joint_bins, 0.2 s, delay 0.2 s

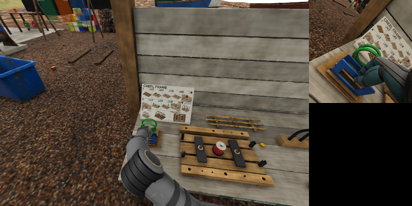R joints -73 59 -45 94 38 14 18, 506 287 97, 0 0 -100, 100 1 0, 0, tips 13 34 104, 14 46 105, 6 36 58. Torso joints 574. Base. Camera 24 171 815, 75 10 -65, 13 -99 0

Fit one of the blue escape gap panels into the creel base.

106 133 104 145 136 140 148 0 128 128 128 128 128 128 128 128 127 128 128 128 128
